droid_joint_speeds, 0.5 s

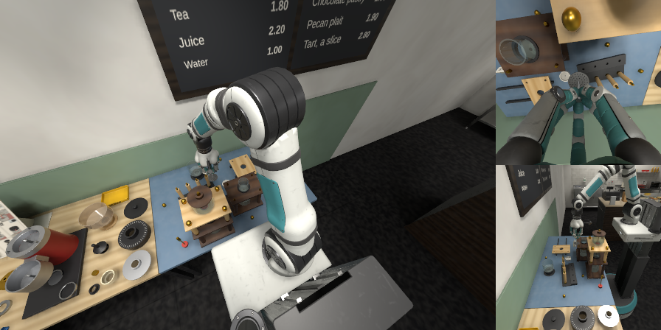R joints -14 18 115 0 46 -15, 517 117 321, 0 0 -100, 88 48 1, 7, tips 0 -10 147, 10 -3 147, 7 10 146, -7 10 147, -11 -3 146. Torso joints 852. Base. Head -25 52. Camera 11 156 972, 56 -26 -79, -42 -91 0

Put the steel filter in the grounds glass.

[0.42, -0.34, 0.42, 0.00, -0.08, -0.42, 1.00, 0.000, 0.000, 0.000, 0.000, 0.000, 0.000, 0.000, 0.000, 0.000, 0.000, 0.000, 0.000, 0.000, 0.000, 0.000, 0.000, 0.000, 0.000, 0.000, 0.00, 0.00]
